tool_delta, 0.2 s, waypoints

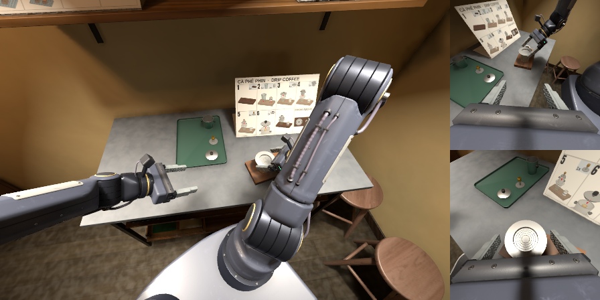R 179 660 455, -56 70 45, 63 0 78, 107. L -120 526 286, 74 53 42, 50 0 -87, 79. Base. Camera 764, 0 80 61, 100 0 0

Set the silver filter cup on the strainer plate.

R500501500500500500500 L500500500500500500500 B500499501
